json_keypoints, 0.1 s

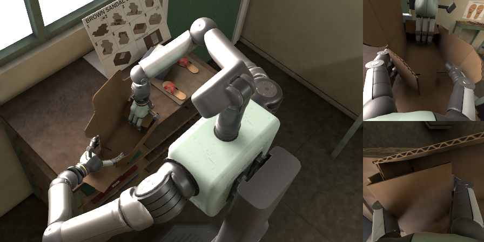R 512 -139 865, 1 -5 -100, -7 100 -5, 47, tips 0 -40 144, 23 29 146, 0 25 146, -23 29 146. L 497 57 880, 7 -98 -20, -100 -7 0, 106, tips 0 57 147, 23 -70 148, 0 -66 147, -23 -63 148. Base. Camera -224 608 2348, 34 -47 -81, -74 -67 8
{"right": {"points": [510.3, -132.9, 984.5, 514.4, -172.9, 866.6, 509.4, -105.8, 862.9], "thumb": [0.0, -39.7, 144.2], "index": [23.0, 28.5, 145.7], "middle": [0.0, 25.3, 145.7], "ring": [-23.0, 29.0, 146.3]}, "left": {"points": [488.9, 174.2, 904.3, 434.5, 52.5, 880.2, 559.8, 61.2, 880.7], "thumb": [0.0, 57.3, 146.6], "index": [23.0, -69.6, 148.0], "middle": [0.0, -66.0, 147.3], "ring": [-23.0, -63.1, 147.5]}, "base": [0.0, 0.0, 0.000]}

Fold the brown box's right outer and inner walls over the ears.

{"right": {"points": [512.3, -134.7, 977.2, 514.1, -167.6, 858.8, 511.4, -115.5, 855.9], "thumb": [0.0, -35.1, 144.0], "index": [23.0, 27.8, 145.6], "middle": [0.0, 23.0, 145.5], "ring": [-23.0, 20.0, 145.5]}, "left": {"points": [489.3, 173.3, 904.0, 442.9, 52.3, 880.0, 551.7, 59.7, 880.4], "thumb": [0.0, 47.2, 148.0], "index": [23.0, -64.7, 149.7], "middle": [0.0, -59.9, 149.0], "ring": [-23.0, -57.2, 149.0]}}
